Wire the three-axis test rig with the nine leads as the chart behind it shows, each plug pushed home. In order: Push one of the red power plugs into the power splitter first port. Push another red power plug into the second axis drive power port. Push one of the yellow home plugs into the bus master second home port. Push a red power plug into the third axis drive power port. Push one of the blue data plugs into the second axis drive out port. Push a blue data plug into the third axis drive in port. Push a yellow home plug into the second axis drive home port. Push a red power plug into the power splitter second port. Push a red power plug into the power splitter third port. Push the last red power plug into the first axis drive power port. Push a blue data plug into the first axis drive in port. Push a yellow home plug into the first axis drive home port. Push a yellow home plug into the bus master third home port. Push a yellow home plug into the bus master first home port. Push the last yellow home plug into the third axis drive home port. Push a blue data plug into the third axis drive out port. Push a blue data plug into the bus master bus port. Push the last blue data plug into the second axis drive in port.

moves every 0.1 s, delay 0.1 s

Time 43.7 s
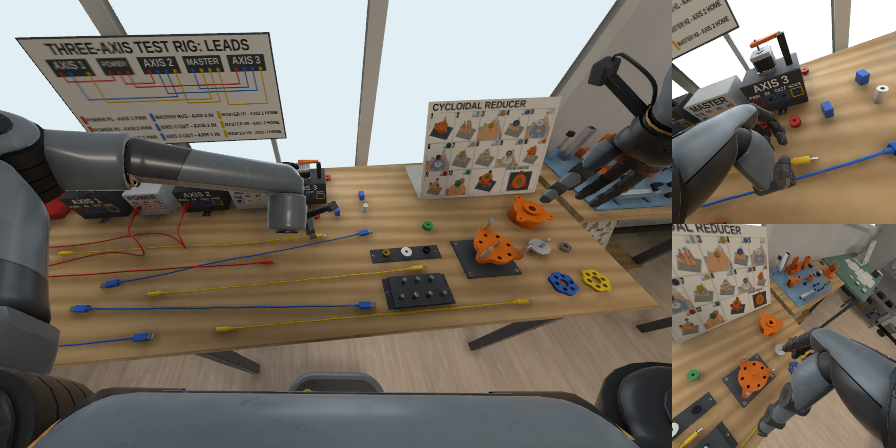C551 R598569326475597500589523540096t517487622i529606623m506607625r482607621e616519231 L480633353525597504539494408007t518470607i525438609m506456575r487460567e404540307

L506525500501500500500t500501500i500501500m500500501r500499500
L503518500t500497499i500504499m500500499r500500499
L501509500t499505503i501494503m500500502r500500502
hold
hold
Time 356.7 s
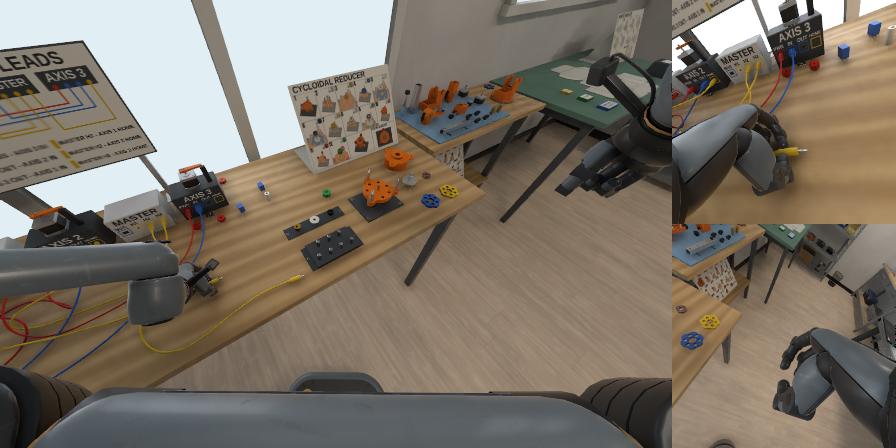C551 R598570326476597500589522540006t517530607i525562609m506544575r487540566e620526233 L415641315520597516578494437000t517466607i525445608m506456572r487460564e373532255

Lt501498500i500503500m500500497r500500497
Li500503499m500500497r500500497
Lt501497499m500500497r500500497
L500497500i500504497m500500497
L500493500t501495498i500505497m500500497r500499498
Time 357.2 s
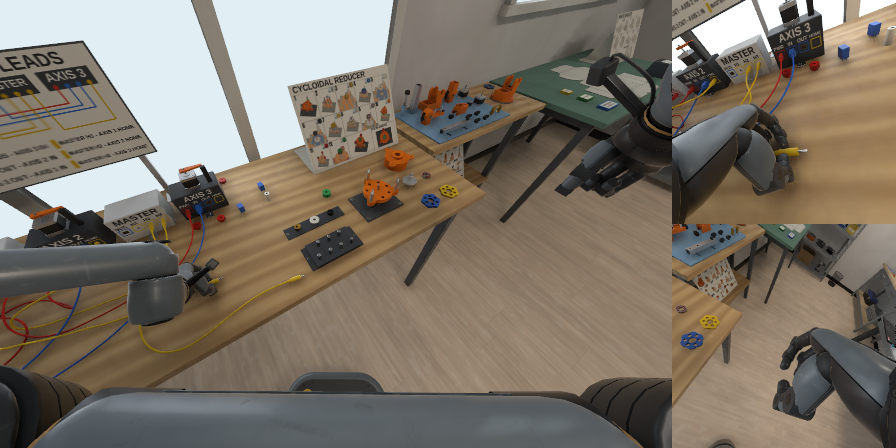C551 R598570326476597500589522540006t517530607i525562609m506544575r487540566e620526233 L415640315520597516578494437000t517466607i525445609m506456567r487460559e373532254

L500485500m500500497r500499498
L499477500500498500500i500505498
L494468501500493499500
L487466503499486497500m500499498r500499499
L480475504498479494500t501494498i500506497m500499499
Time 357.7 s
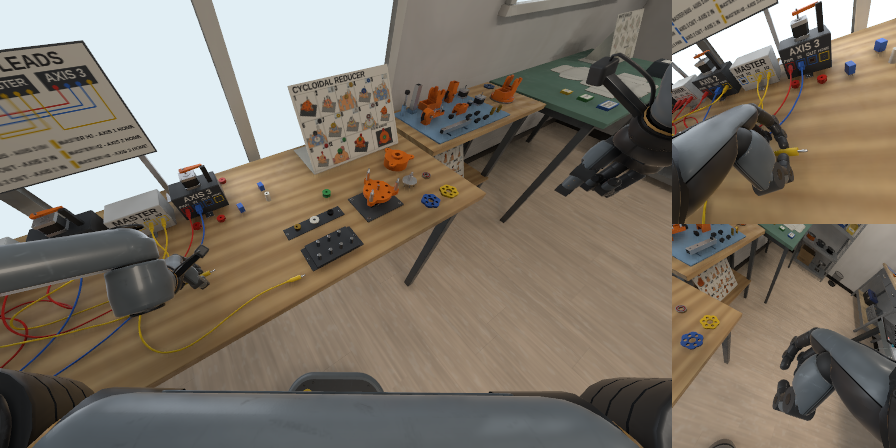C551 R598570326476597500589522540006t517530607i525562609m506544575r487540566e620526233 L412627315520596518584493446000t517466607i525446609m506456564r487459557e373530240

L475487505497475493500t501493497i499507496r500499499
L473494507497473493500t501492497i499508496r500499499
L473496507497472494500t502491496i500509495
L473495506497471494500t502490495i499509494
L473495505497471494500t502489495i499510493
